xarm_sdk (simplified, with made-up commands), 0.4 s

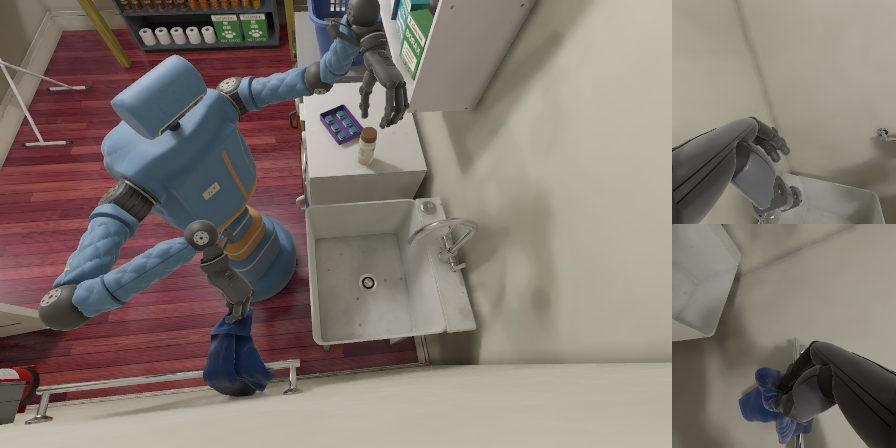R 491 -331 1194, 7 -58 -81, 100 2 7, 0, tips 17 35 124, 24 52 125, 6 50 125, -13 48 121. L 591 186 1471, 13 -46 -88, -93 25 -27, 46, tips 17 -15 124, 26 -78 125, 6 -78 124, -15 -78 121. Camera 758 -329 2001, -19 39 -90, 87 49 3
right.set_servo_cartesian([490.5, -330.9, 1193.9, 174.8, 35.2, 88.1])
right.set_gripper_position(0)
right.move_thumb(16.7, 34.8, 123.8)
right.move_index(23.9, 51.8, 125.3)
right.move_middle(5.6, 49.8, 125.1)
right.move_ring(-12.6, 47.7, 121.3)
left.set_servo_cartesian([590.8, 185.8, 1471.4, -163.1, -23.6, -111.9])
left.set_gripper_position(410)
left.move_thumb(16.6, -15.3, 123.7)
left.move_index(26.4, -77.9, 124.9)
left.move_middle(5.6, -78.3, 124.4)
left.move_ring(-15.4, -78.3, 121.0)

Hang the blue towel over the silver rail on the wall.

right.set_servo_cartesian([500.5, -343.9, 1130.5, 181.9, 37.2, 94.6])
right.move_thumb(22.0, 71.1, 106.0)
right.move_index(21.9, 28.5, 114.5)
right.move_middle(5.6, 39.1, 118.9)
right.move_ring(-13.1, 47.6, 121.3)
left.set_servo_cartesian([590.7, 185.8, 1471.5, -163.1, -23.6, -112.0])
left.move_thumb(16.3, -15.0, 124.0)
left.move_index(26.5, -78.0, 124.9)
left.move_middle(5.6, -78.3, 124.3)
left.move_ring(-15.8, -78.3, 120.9)
